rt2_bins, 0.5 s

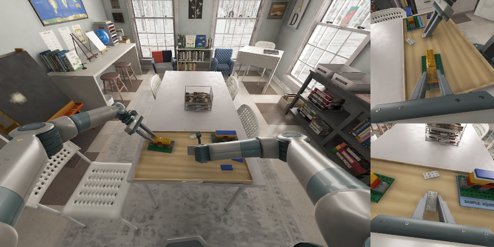R 635 -131 28, 66 -7 -75, -11 -99 0, 31. L 700 146 77, -16 -63 -76, -97 25 0, 30. Base. Camera 139 -7 712, 73 -7 -68, -9 -100 0

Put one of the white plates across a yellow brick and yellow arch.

0 128 128 128 128 128 128 255 128 128 128 128 129 128 169 128 128 128
